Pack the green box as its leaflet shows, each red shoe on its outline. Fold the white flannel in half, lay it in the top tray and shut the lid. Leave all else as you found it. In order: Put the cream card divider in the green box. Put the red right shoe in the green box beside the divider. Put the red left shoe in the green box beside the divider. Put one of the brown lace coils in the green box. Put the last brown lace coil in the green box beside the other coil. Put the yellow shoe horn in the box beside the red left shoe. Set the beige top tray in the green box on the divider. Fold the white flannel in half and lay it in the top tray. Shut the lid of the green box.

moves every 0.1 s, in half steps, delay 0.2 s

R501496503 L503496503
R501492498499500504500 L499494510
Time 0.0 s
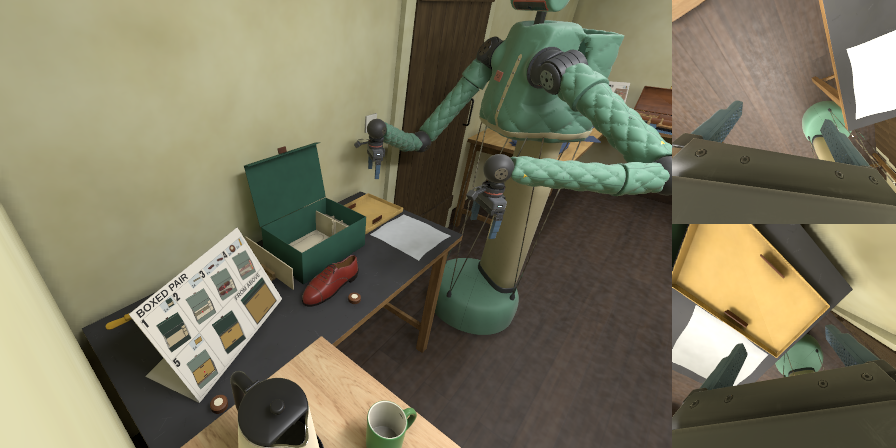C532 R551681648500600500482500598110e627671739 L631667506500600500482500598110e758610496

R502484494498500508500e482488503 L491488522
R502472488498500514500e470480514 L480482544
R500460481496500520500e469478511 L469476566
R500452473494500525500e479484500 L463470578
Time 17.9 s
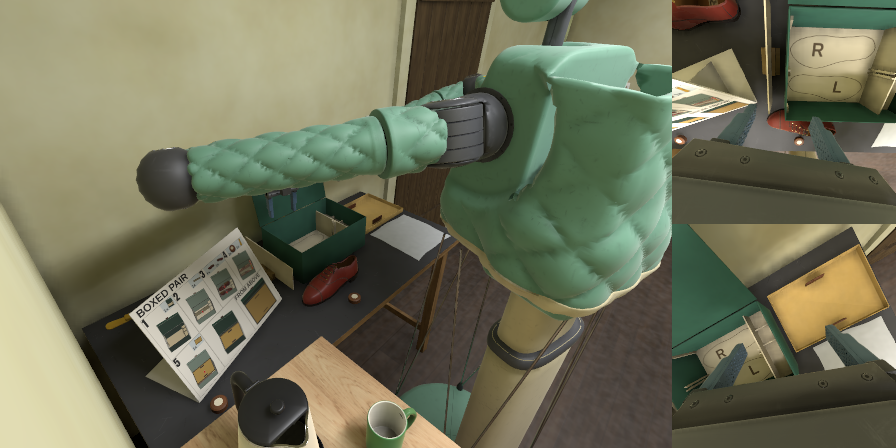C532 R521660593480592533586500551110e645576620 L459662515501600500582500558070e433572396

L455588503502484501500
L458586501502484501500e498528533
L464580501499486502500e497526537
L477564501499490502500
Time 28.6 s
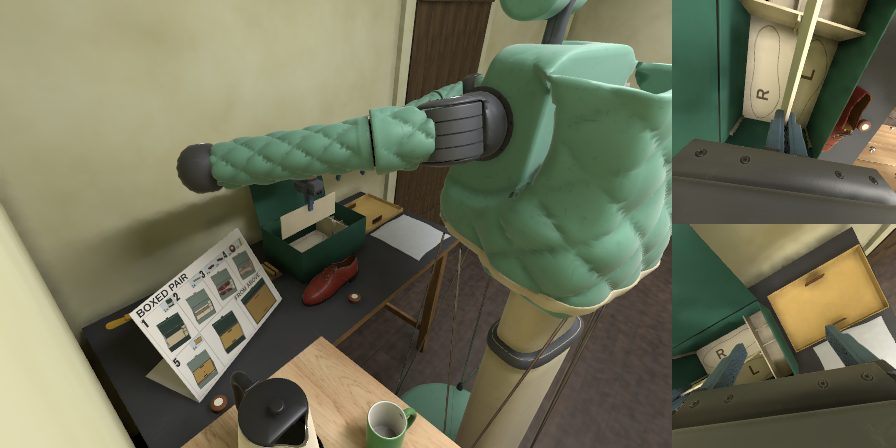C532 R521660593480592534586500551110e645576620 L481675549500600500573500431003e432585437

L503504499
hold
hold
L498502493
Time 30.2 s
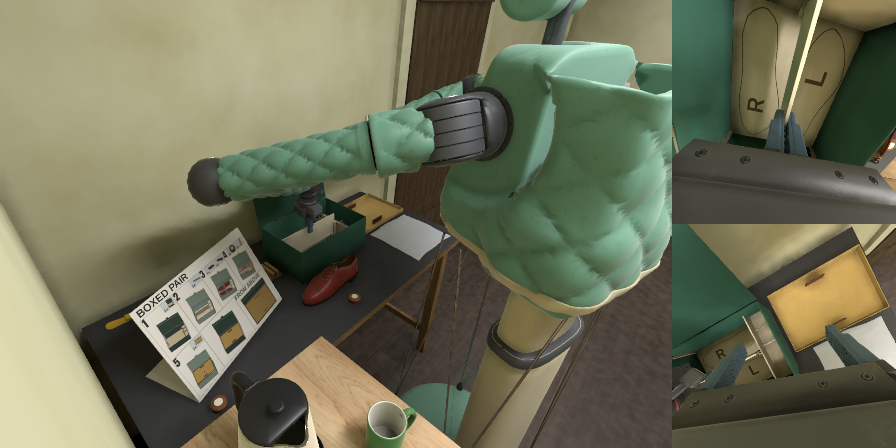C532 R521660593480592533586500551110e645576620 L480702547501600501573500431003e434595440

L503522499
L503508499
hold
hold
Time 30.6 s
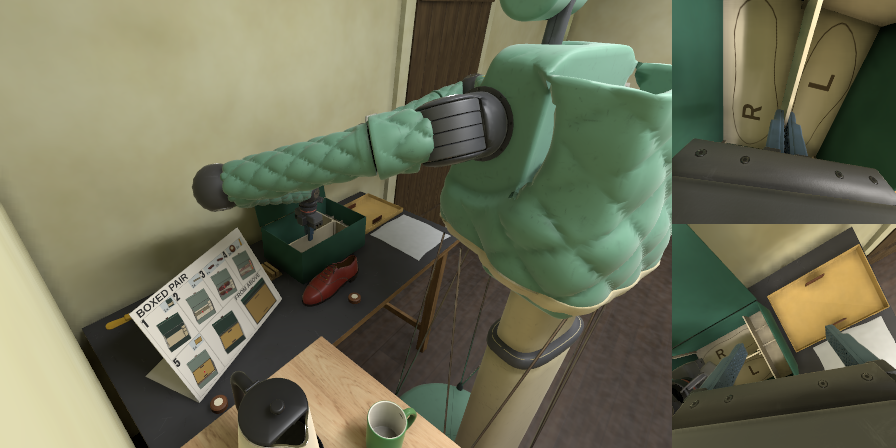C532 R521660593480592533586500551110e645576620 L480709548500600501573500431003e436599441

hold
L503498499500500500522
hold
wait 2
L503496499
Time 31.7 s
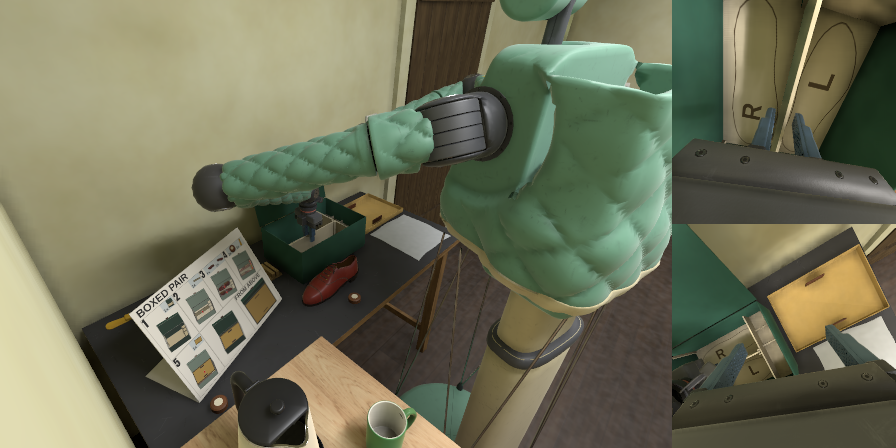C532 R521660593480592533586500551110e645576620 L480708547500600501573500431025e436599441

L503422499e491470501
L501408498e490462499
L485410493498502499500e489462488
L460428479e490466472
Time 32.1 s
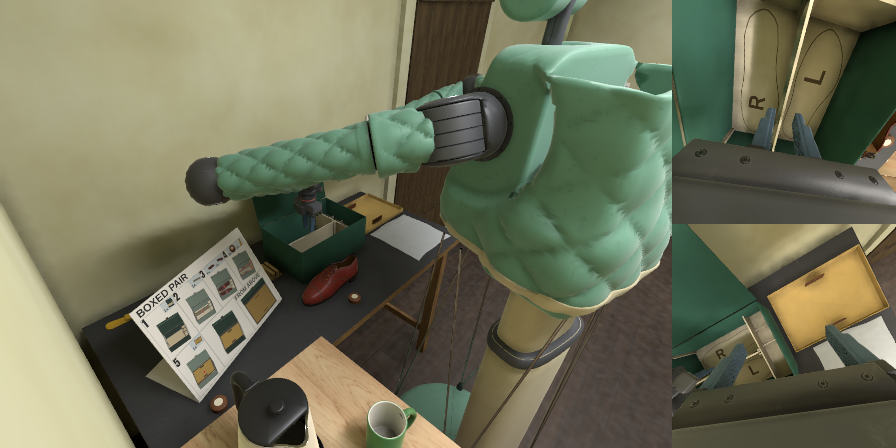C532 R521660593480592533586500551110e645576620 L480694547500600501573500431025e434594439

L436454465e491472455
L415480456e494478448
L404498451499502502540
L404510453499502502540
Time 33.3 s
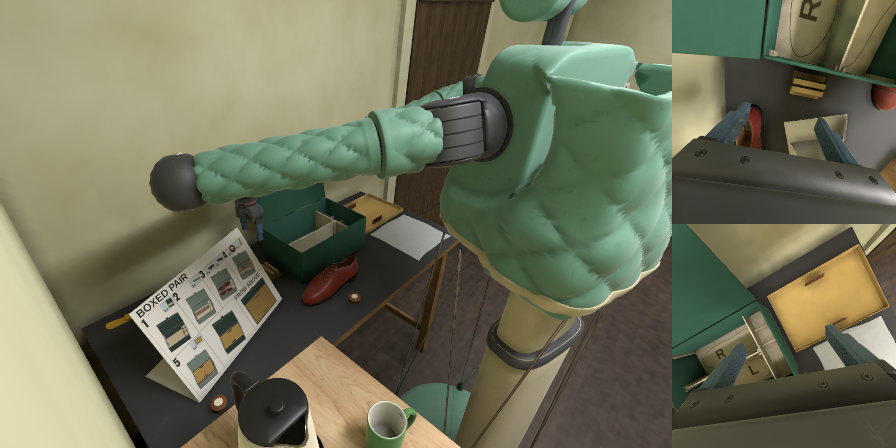C532 R521660593480592533586500551110e645576620 L427688522501600500571499429090e431579407

L406514453499502502500
L404516453
L410518455
L411524455e498510520
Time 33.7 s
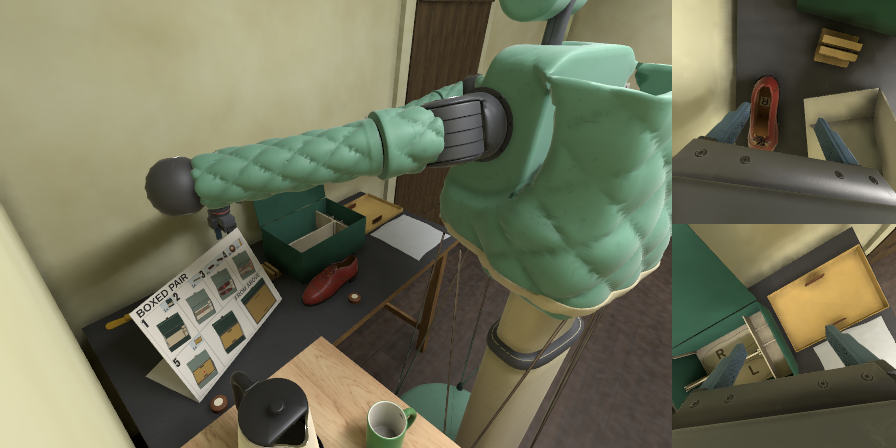C532 R521660593480592533586500551110e645576620 L408692513501600500570499429090e432579402

L430528463
L457526478
L481520488
L495508494
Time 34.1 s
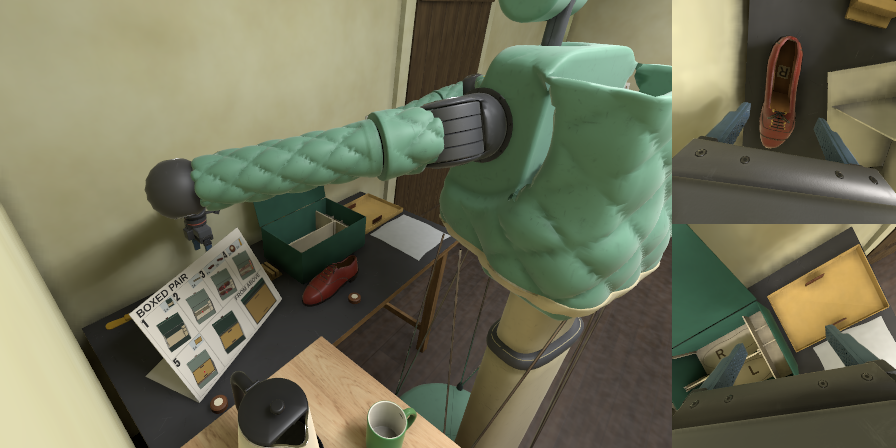C532 R521660593480592533586500551110e646576620 L388698503501600500570499429090e432579401

hold
hold
hold
hold
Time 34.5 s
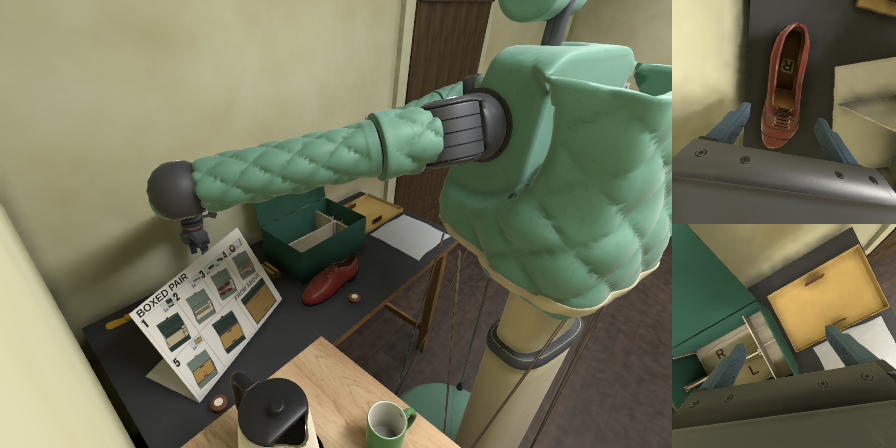C532 R521660593480592533586500551110e646576620 L386701502500600500570499429090e433581402

L506510502500502500500
L510528503
L511544506501502503500
L507552504501502503500
L506558500
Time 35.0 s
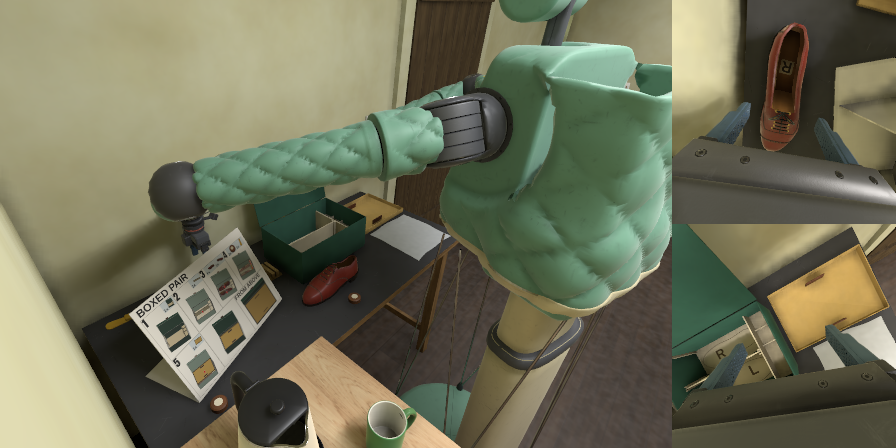C532 R521660593480592533586500551110e645576620 L387703503501600500570499428090e433582403

L504556499
L504548499
L503534499
L503518499
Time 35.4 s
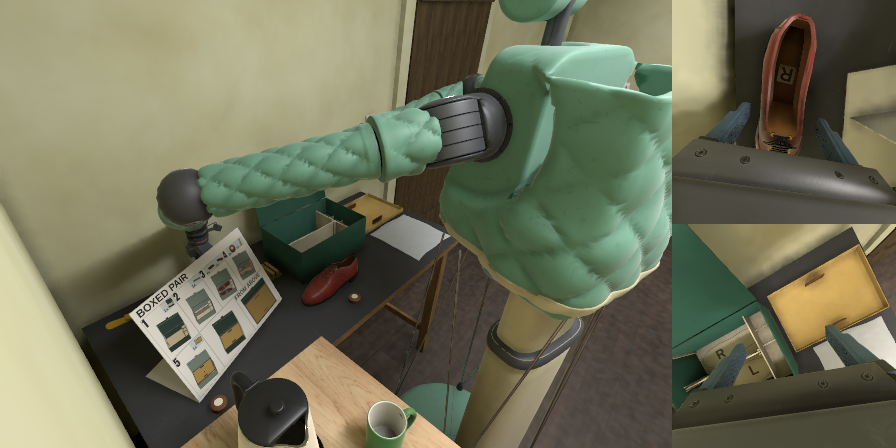C532 R521660593480592533586500551110e645576620 L388717504500600500569500427090e433588408

Le499510531
hold
L503492499500500500460
L505496497
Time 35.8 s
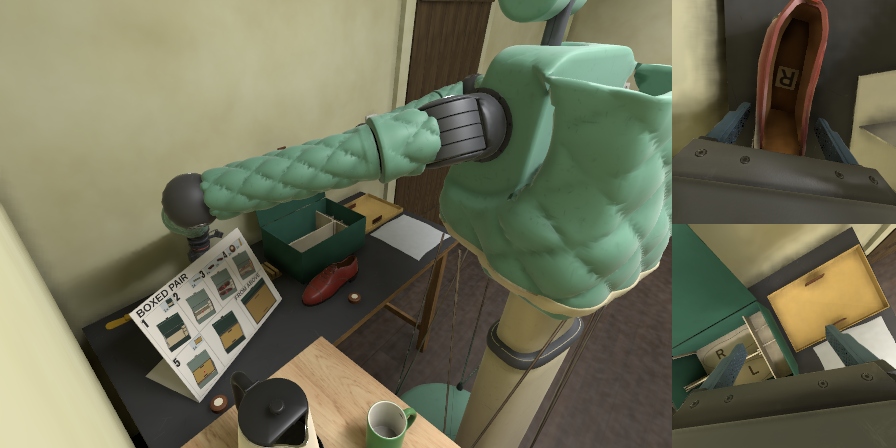C532 R521660593480592533586500551110e646576620 L388722503500600500569500428090e433591411

hold
hold
L503494499
L503482499
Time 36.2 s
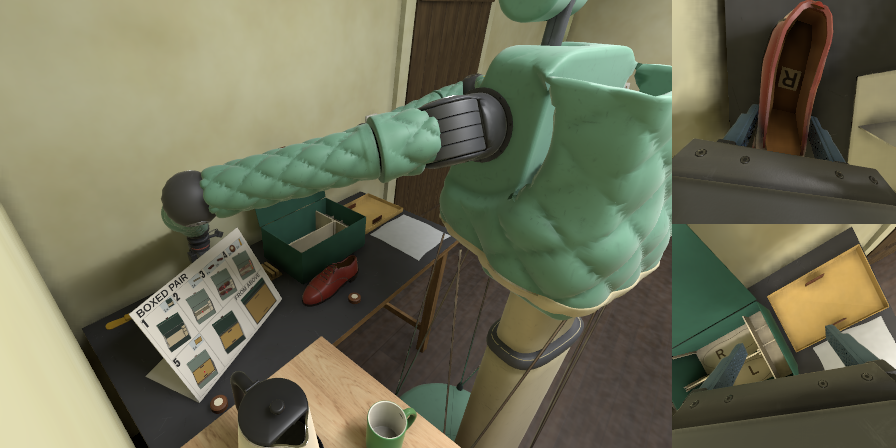C532 R521660593480592533586500551110e645576620 L388722504500600500569500428065e433590411

L501464498
L501440498
L504418501
L504408501
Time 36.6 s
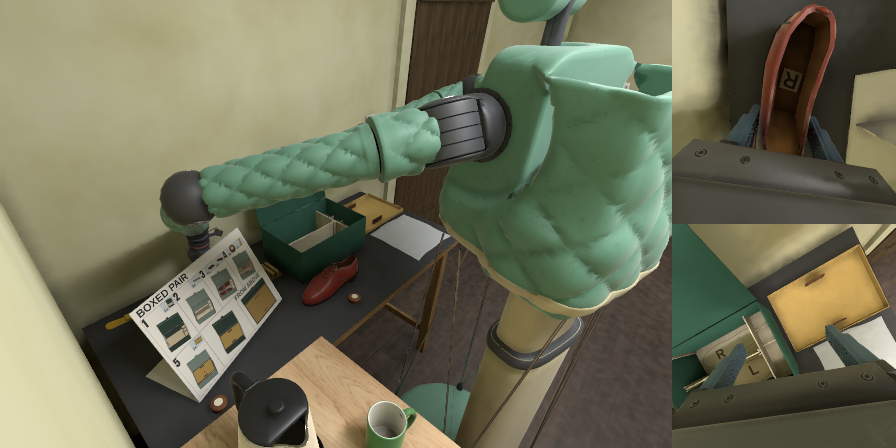C532 R520660593480592533586500551110e645576620 L388719503500600500569500428063e433589409

L504410499
L503430499
L502452501
L500474500
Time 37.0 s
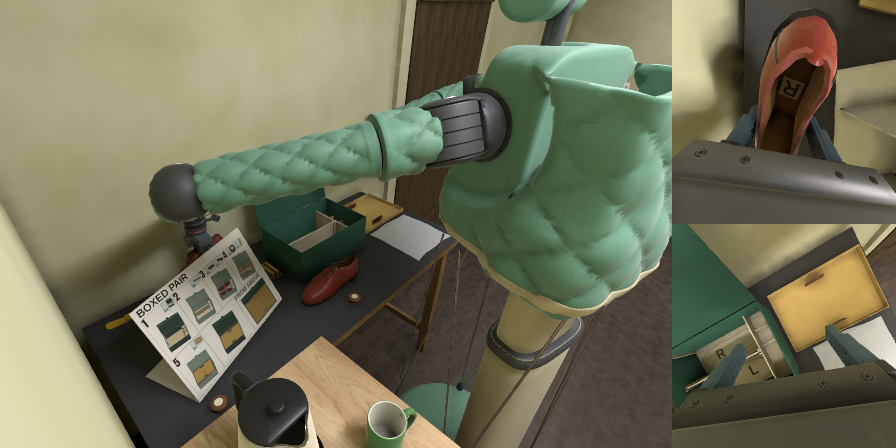C532 R521660593480592533586500551110e646576620 L388705503500600500569500428062e433582402

hold
hold
hold
L501500496496500505500
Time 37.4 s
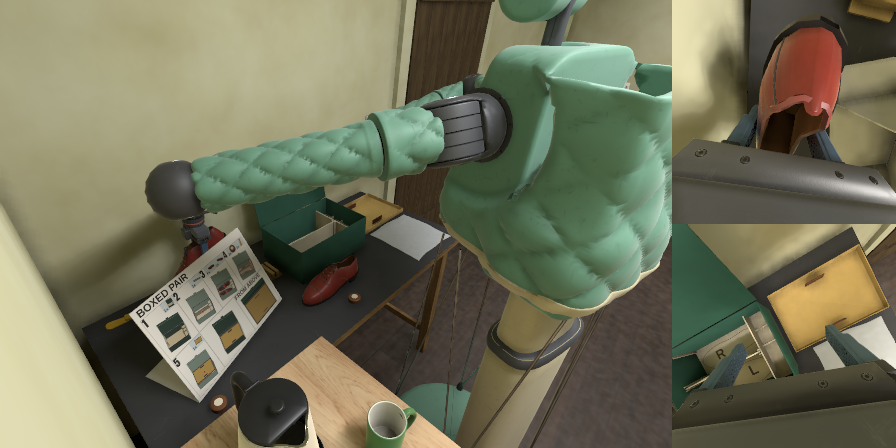C532 R521660593480592533586500551110e646576620 L388697503500600500569500428061e433580400

L497508495491500510500e496512539
L494520494484500516500e493516554
L488530492478500522500
L484536491475500526500
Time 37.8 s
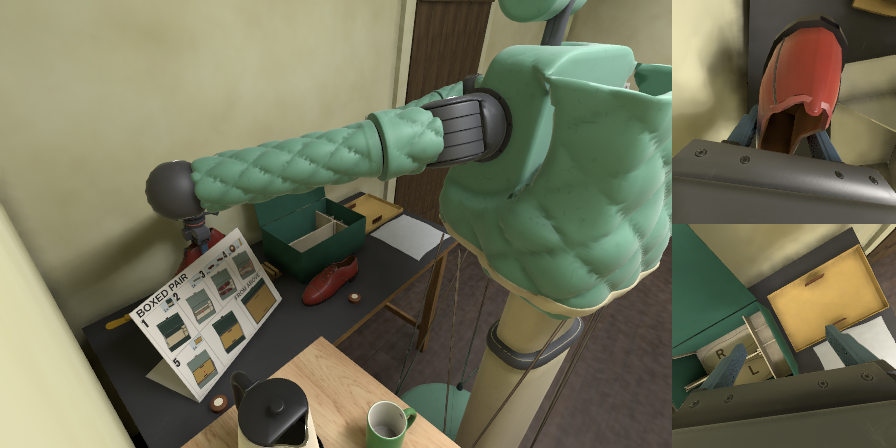C532 R521660593480592533586500551110e646576620 L387698503497600497569500427061e433580402

L484534491475500526500
L488528492480500523500
L494524494484500518500
L497522495
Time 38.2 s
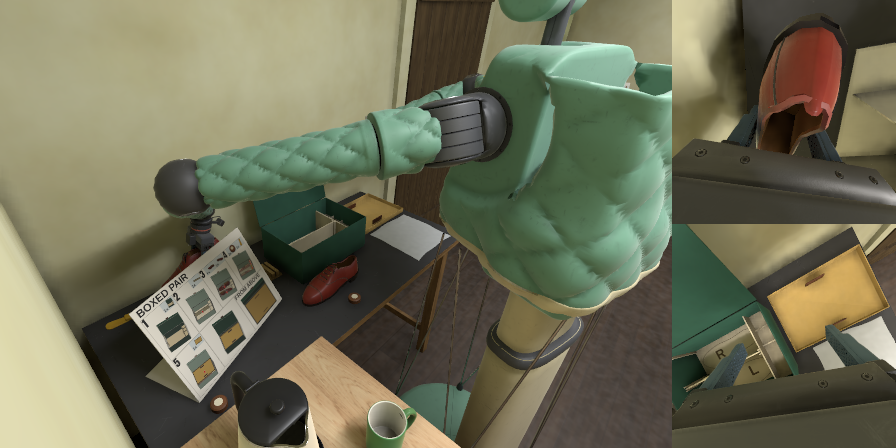C532 R521660593480592533586500551110e646576620 L383707501481596481569499428061e432584411

L501526496
L503528497
L503528499499500502500
L502522501
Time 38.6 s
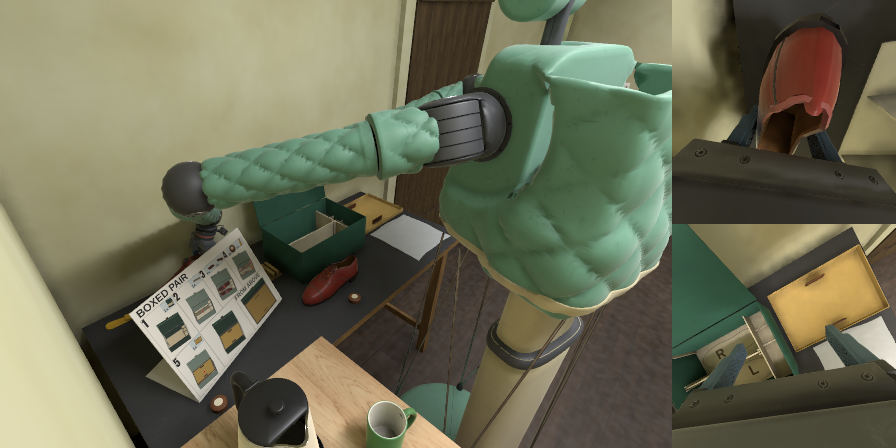C532 R521660593480592533586500551110e645576620 L382714500474593474569499428061e432588416

L503518499500500500529
L503506499
hold
hold
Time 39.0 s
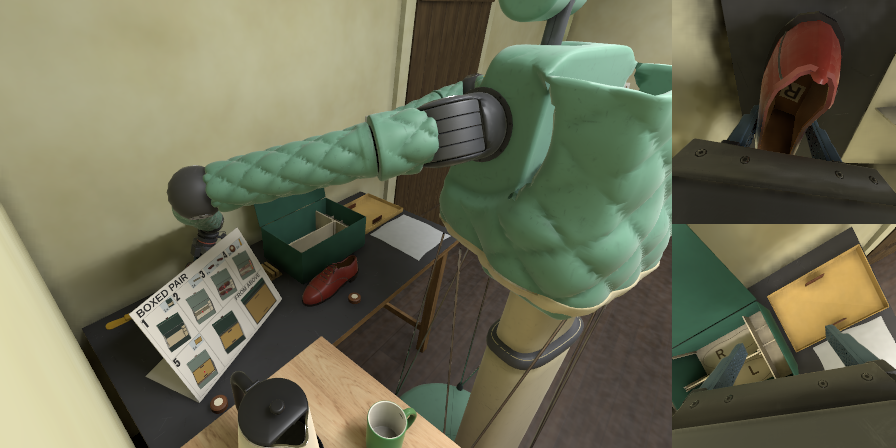C532 R521660593480592533586500551110e645576620 L382720501473593474569500428062e433591419

L503494499
L501488498503502497500e499500516
L499480496506502494500
L500466494512504489500
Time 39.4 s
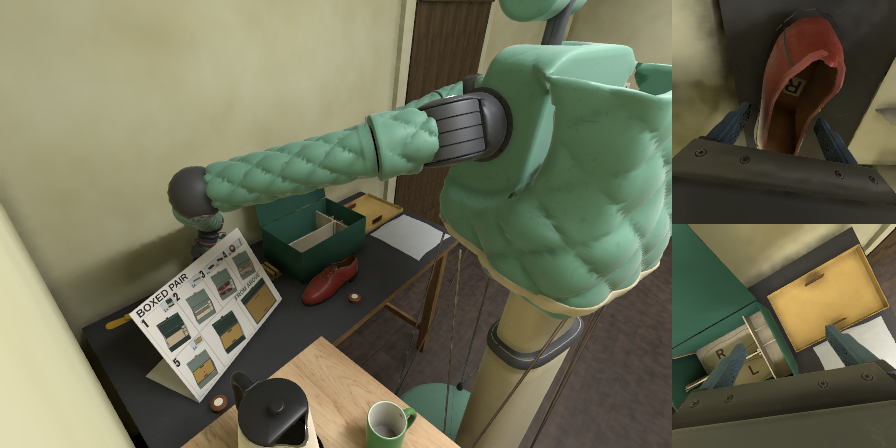C532 R521660593480592533586500551110e645576620 L382720500473593474569500428090e433591419

L499456491516504484500
L495448488517504478500
L497444491520506477500
L499446491519506479500
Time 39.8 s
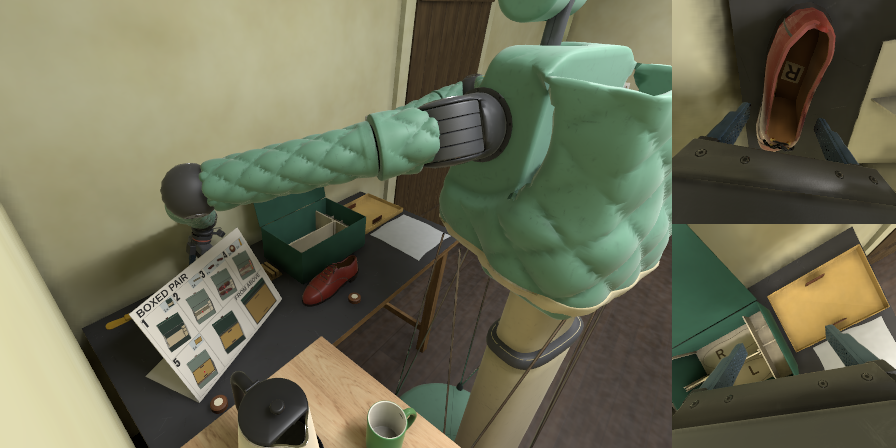C532 R521660593480592533586500551110e645576620 L381715500478596480567500426090e432587413

L497450491519504481500
L498460493513504485500
L501474496509502490500
L503486499
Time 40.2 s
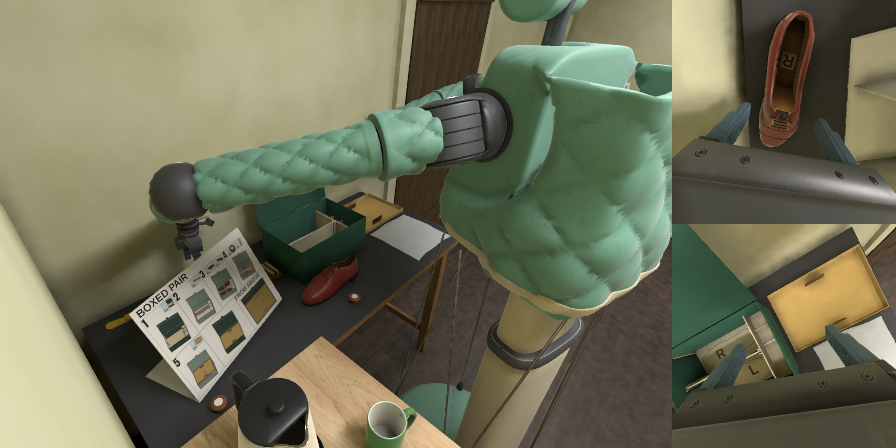C532 R521660593480592533586500551110e646576620 L380704497495600496564500423090e433582402

hold
hold
L504510501500502500500
L505526504
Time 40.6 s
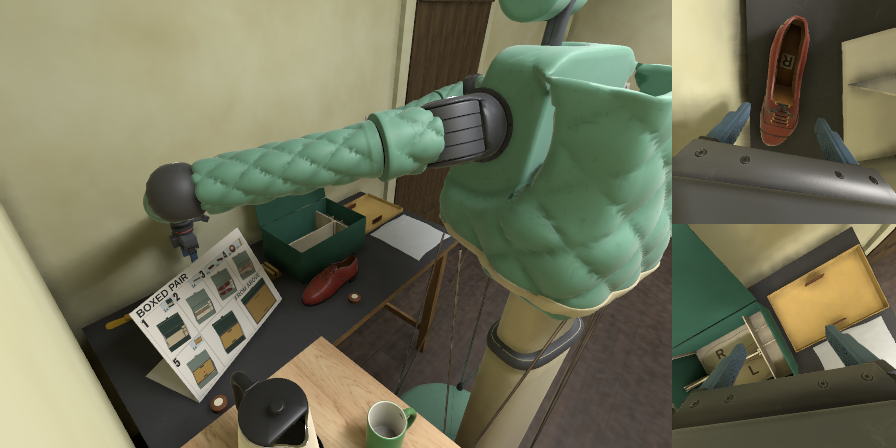C532 R521660593480592533586500551110e646576620 L380701497500600500564500423090e433581400

L505544506500502500500
L505554506500502500500e497534556
L505558504
L504554501
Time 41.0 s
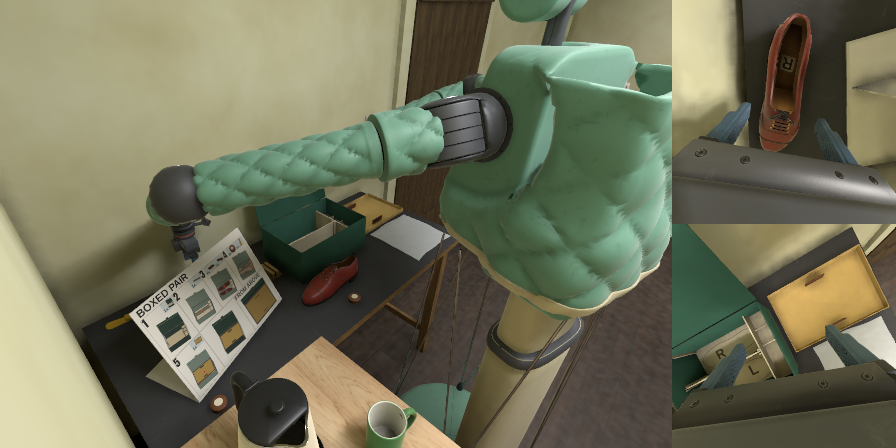C532 R521660593480592533586500551110e646576620 L380707498500600500563500422090e433584402

L503548497
L503536497
L503516499
hold
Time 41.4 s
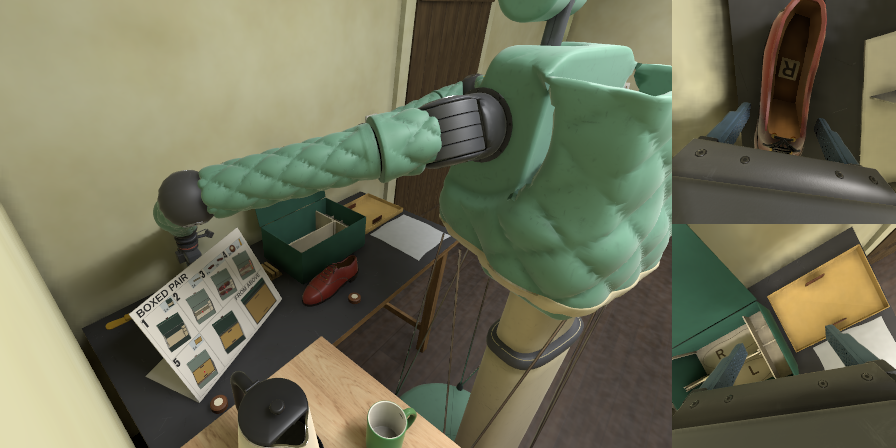C532 R521660593480592533586500551110e645576620 L380719498500600500562500422090e433589408

hold
L503496499500500500460
L503496499
hold
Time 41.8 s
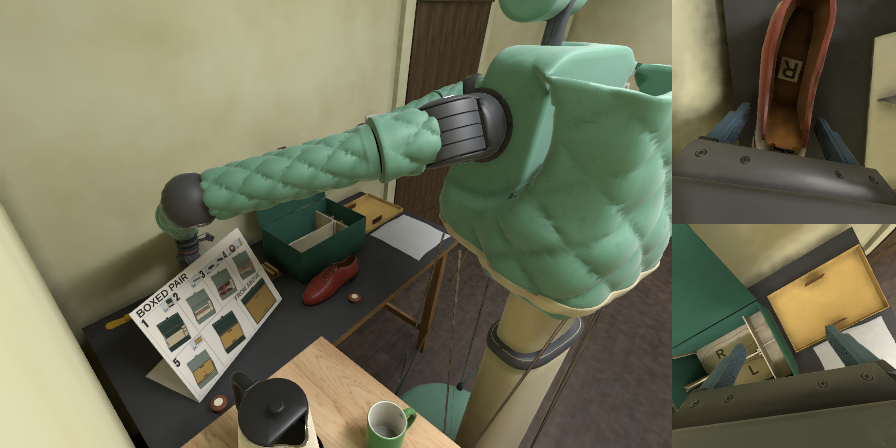C532 R521660593480592533586500551110e646576620 L380722498500600500562500422090e433591410

hold
hold
L504494499499500502500
L504492499
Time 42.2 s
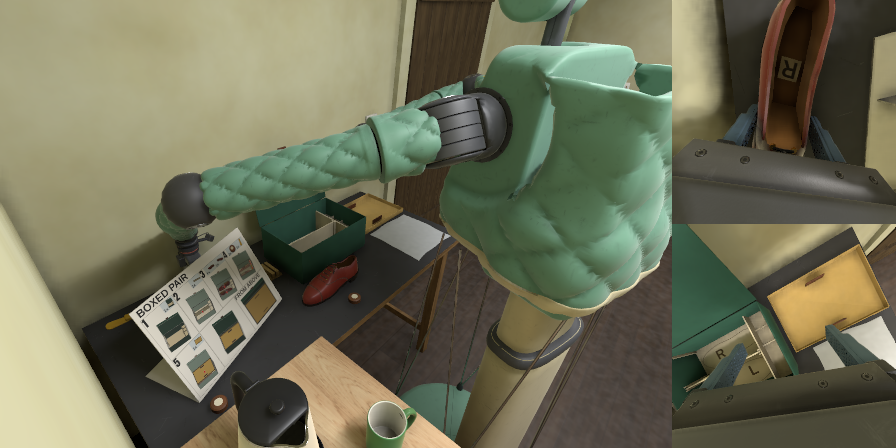C532 R521660593480592533586500551110e646576620 L380722498500600500562500422067e433591410

L503480499
L503462499500500500500
L502440501
L504420499
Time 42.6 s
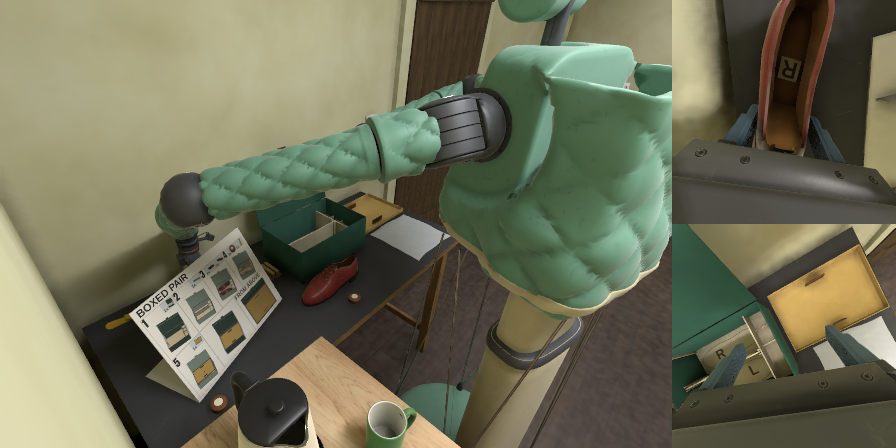C532 R521660593480592533586500551110e646576620 L380720498500600500562500422066e433590409

L503410497e494472494
L502410501
L502426501
L503450499
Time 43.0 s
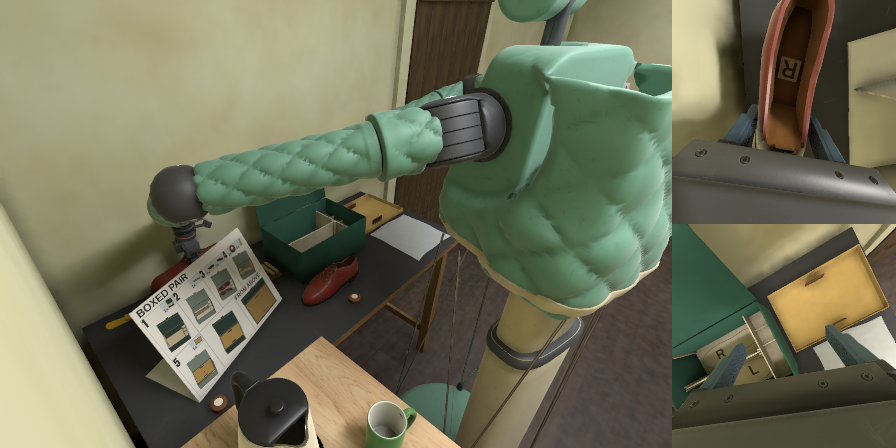C532 R521660593480592533586500551110e646576620 L380705498500600500562500422066e433583403

L502474501
hold
hold
hold
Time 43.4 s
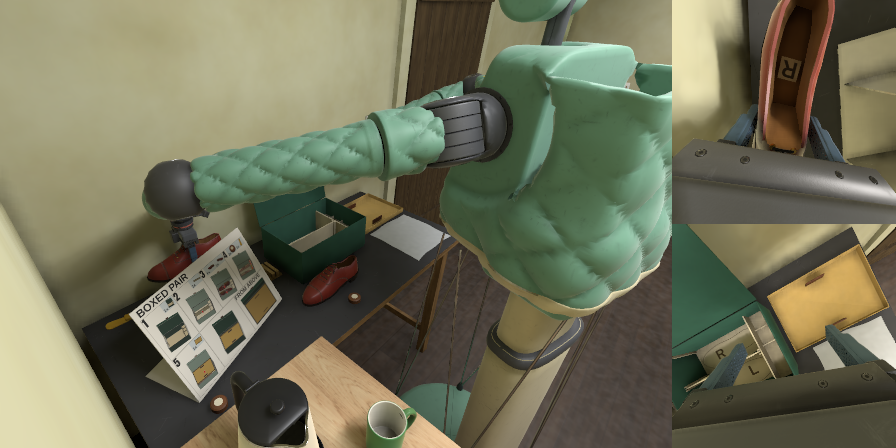C532 R521660593480592533586500551110e646576620 L380697498500600500562500422066e433579399

L509476492
L517458486
L530432484
L547418485
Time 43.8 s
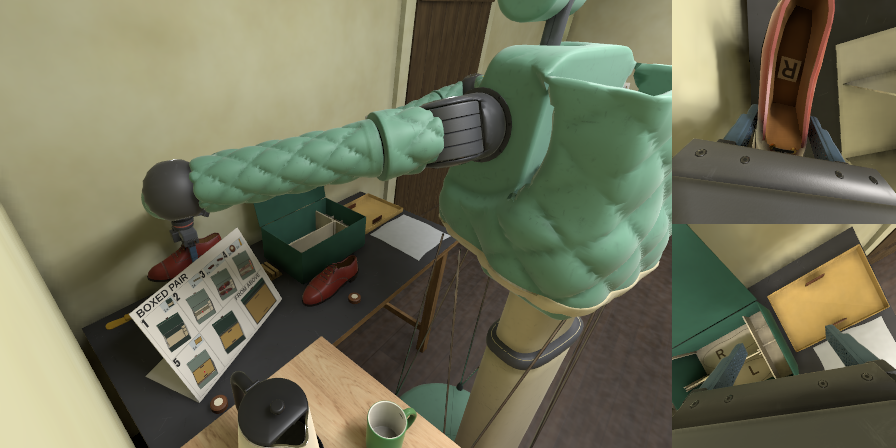C532 R520660593480592533586500551110e646576620 L381695498500600500562500422066e433579398

L565414500
L578426518500498500500
L589444543e494492519
L589466558501496498500
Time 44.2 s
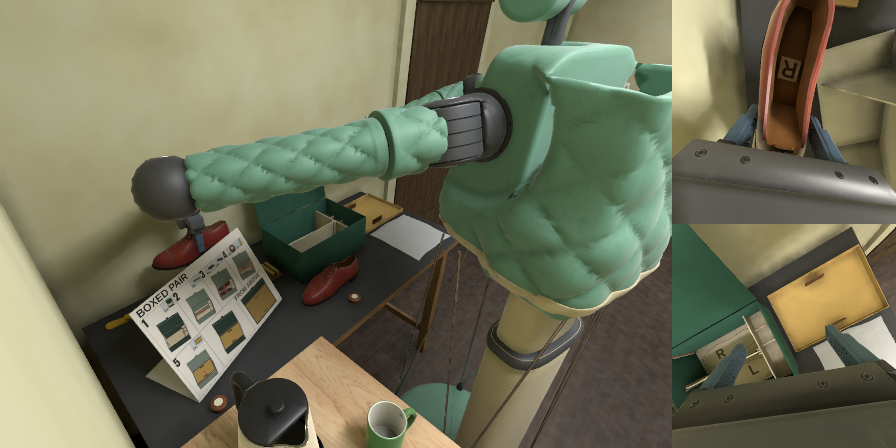C532 R521660592480592534586500551110e646576620 L389682496500600500562500422066e435573388

L588484566499496497500
L590492568500496500500
L591494571500496500500
L591492569e487520574
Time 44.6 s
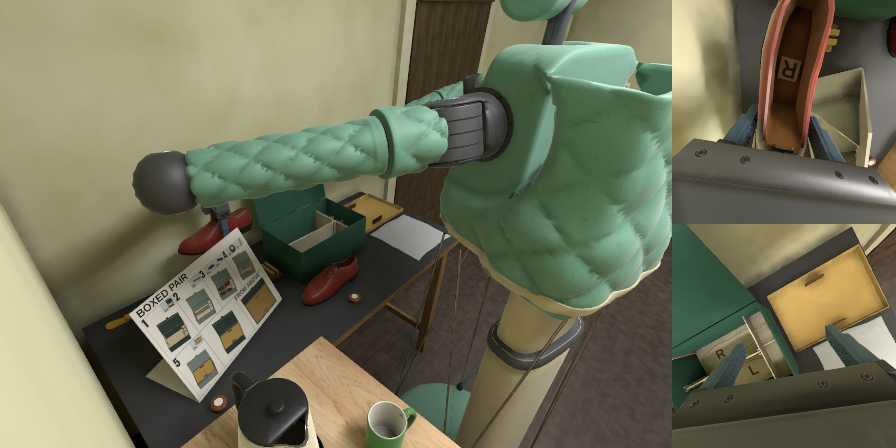C532 R521660593480592533586500551110e646576620 L410674509500600500564500423066e434572391

L590492568500498500500e488518578
L589490570502496501500e489516580
L591492571500496500500
L587492570500496500500
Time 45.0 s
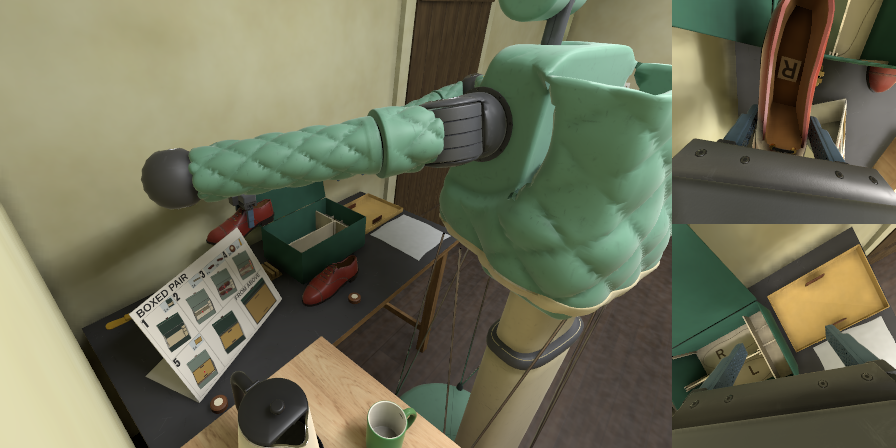C532 R521660593480592533586500551110e645576620 L428674523500600500566500425066e432575402

L589494570
L589494570500498500500
L589494570500496500500e501522595
L588496568e505522596
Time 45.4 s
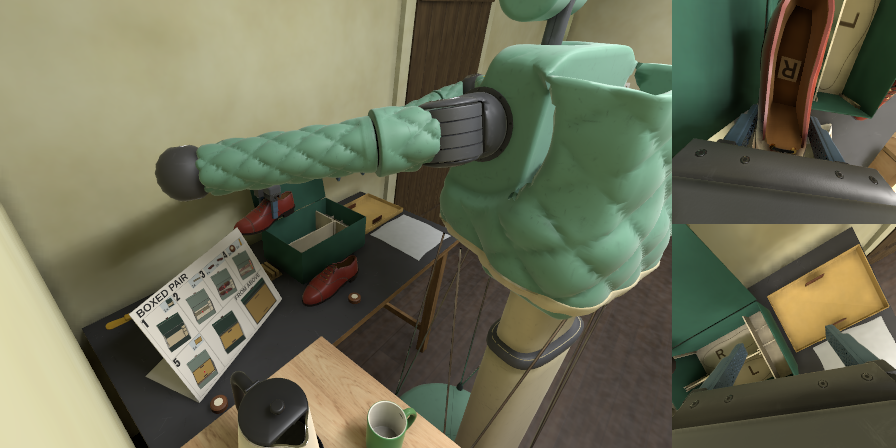C532 R521660593480592533586500551110e645576620 L446674539500600500568500427066e430578417

L586498567502496501500e510526595
L584504565502496501500e512526594
L566516550500496500500
L542528532
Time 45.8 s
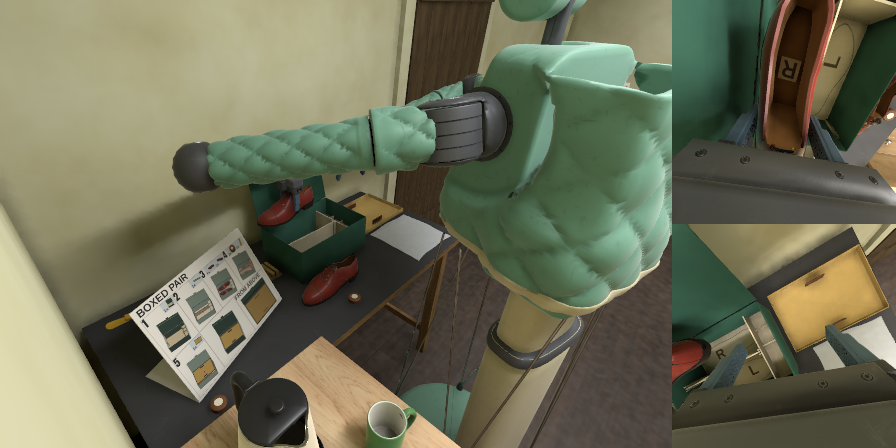C532 R521660593480592533586500551110e645576620 L462674552500600500570500429066e431583434

L522546515
L510562503502498501500
L503572497
L501574496e514536528
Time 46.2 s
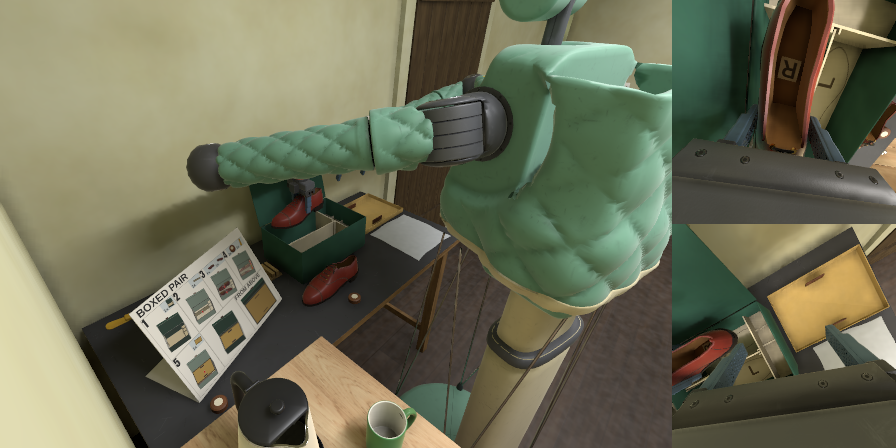C532 R521660593480592533586500551110e645576620 L472681560500600499571500430066e433588445

L503576499e516536535
L503576499500500500500
L504576499
L503572499
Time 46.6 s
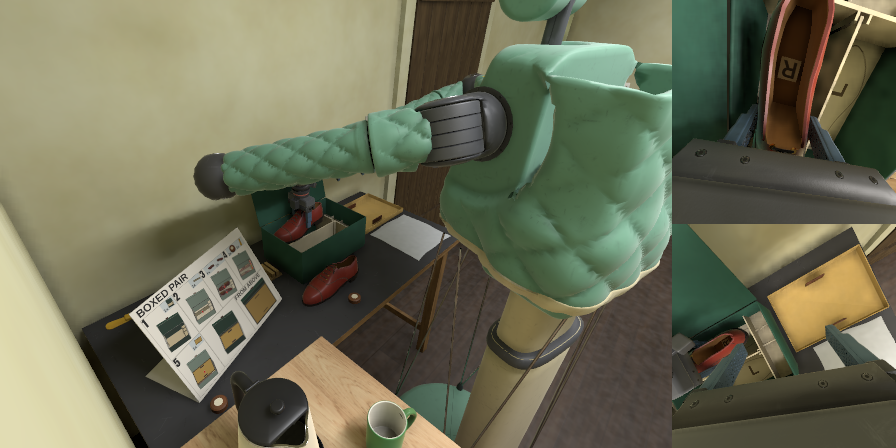C532 R521660593480592534586500551110e645576620 L472701560500600500572500431066e436595448

L503562499
L503550497
L501532498e513520525
L503518499
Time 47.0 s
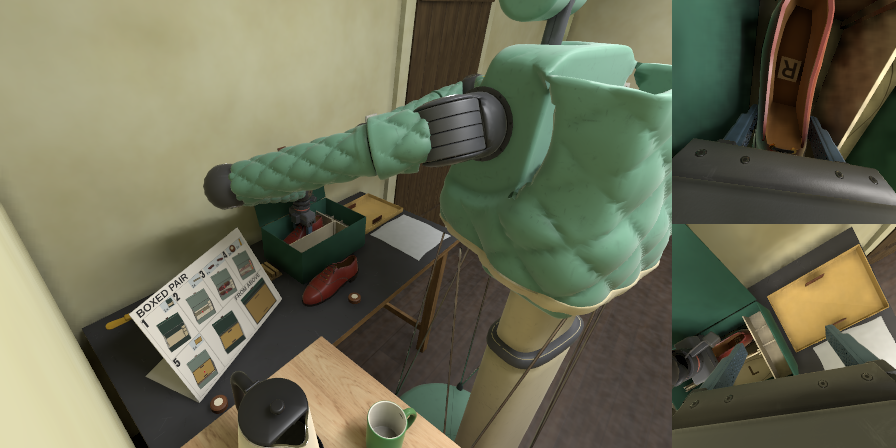C532 R521660593480592533586500551110e645576620 L472717560500600500572500431066e439603451

L504504501
hold
hold
L503496499500500500510
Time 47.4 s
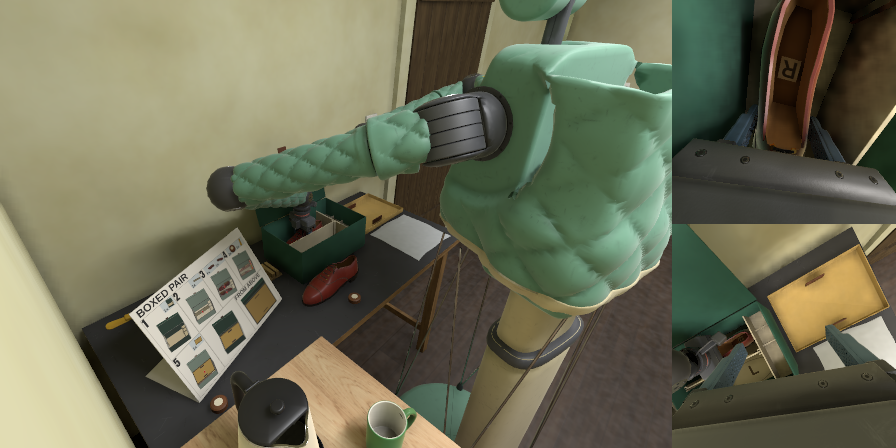C532 R521660593480592533586500551110e645576620 L472721560500600500572500431066e440605453

L503496499500500500506
hold
hold
R503498497 L503494499
R502500488500494500500 L503480499
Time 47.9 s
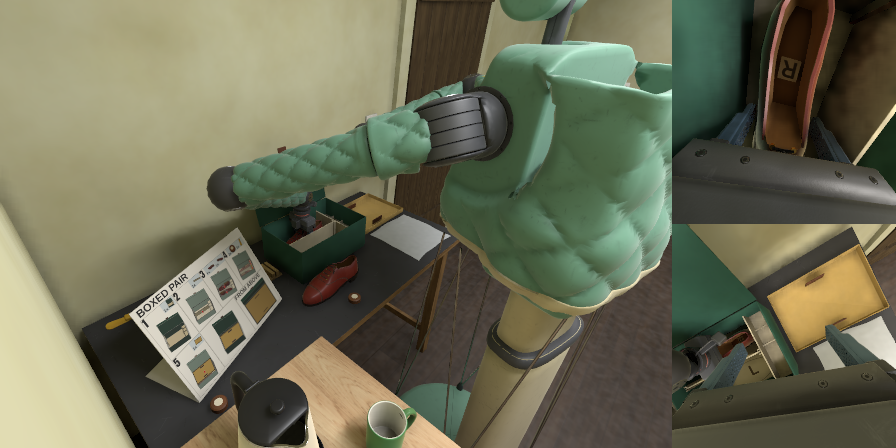C532 R521660593480592533586500551110e645576620 L472721560500600500572500431075e440605453

R499504477499488497500 L502462501
R494510458500478494500 L503446499
R492516441498470493500 L503438499
R490520432498466493500e459510489 L501434498
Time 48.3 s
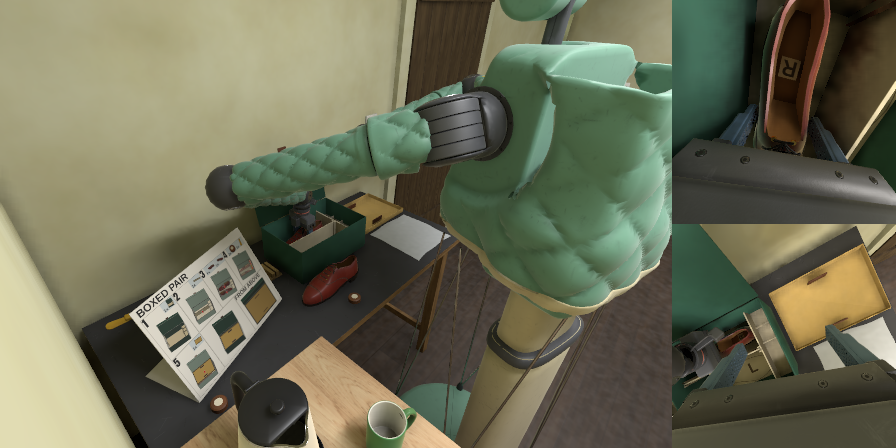C532 R520661590479592532584499555110e644576620 L472717560500600500572500431072e439604452

R491520430499464491480e459502491 L503432499
R490518432499464491500 L511432493500502500500e492474504
R491520430499464491500 L515428486500506500500e492472499
R491520430499464491500 L524418476500512500500e489466488
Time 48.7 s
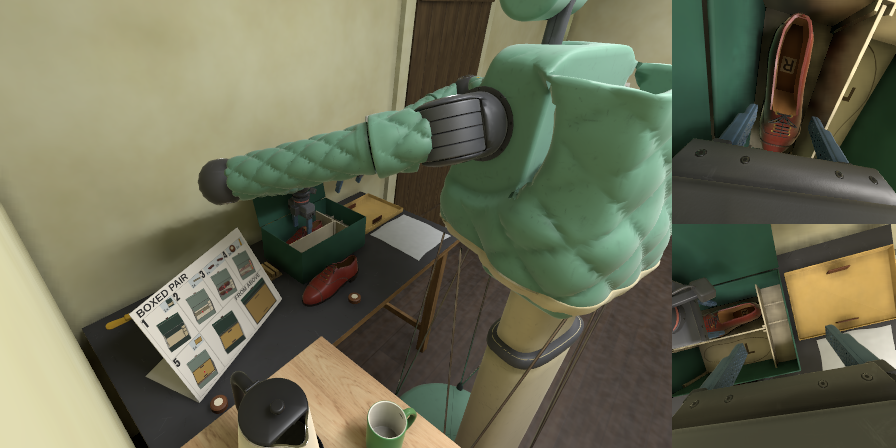C532 R518665579478594527570496571110e637576618 L472706560500600500572500431072e437598449

R491522428499464491500 L531410462498516499500
R491520428496464492500 L524422438498518499500
R491520428496464492500 L510444417500520500500
R491520428499464491500 L494476400500520500500
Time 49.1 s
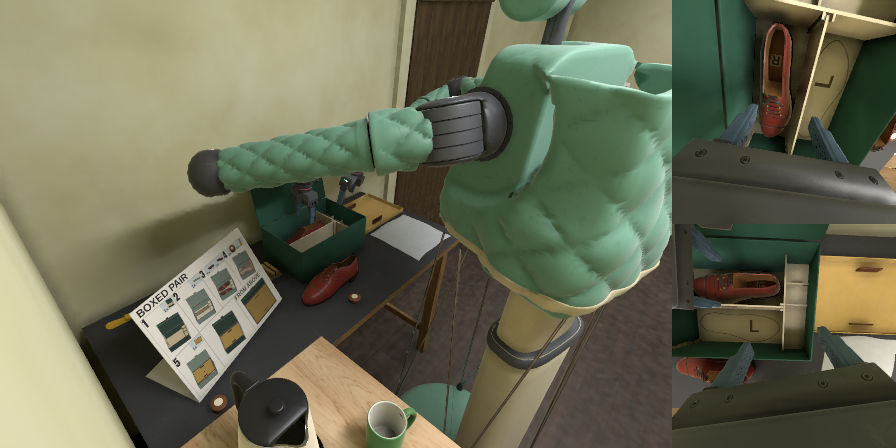C532 R515670562478596520545492589090e628577615 L476688555500600500566500425072e434590443

R491520430499464491500e448506479 L483498394500520500500
R491520430499464491500e445504476 L476512392498520499500
R490520432499462491500e445508474 L474518391498518499493
R493522431497462491500e446512472 L475520393500518500500
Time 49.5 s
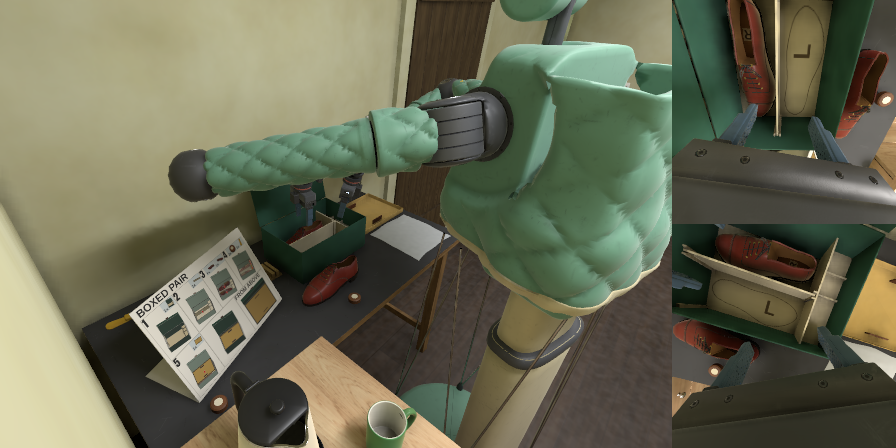C532 R513675549480597513523492597090e618579612 L476681538500600501556500417072e431584424

R495522431497464491500e448512473 L474520395499518502500
R493518431498466493500e446512470 L474520395499516502500
R493520431498464493500 L473520393500516500500
R493520431499464491500 L473518395500518500500
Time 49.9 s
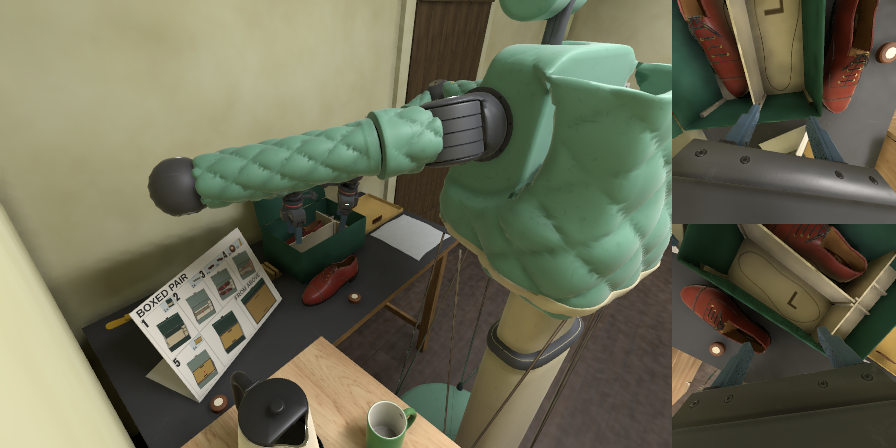C532 R510680532485599506492493599090e607580606 L469686512500600500543500410065e432580403

R493520431499464491500 L473520393498518499500
R492518432499464491500 L473520395498516499500
R491520434499464491500e442514457 L473520395500516500500
R494526439499462491500e445516455 L473520393500518500500
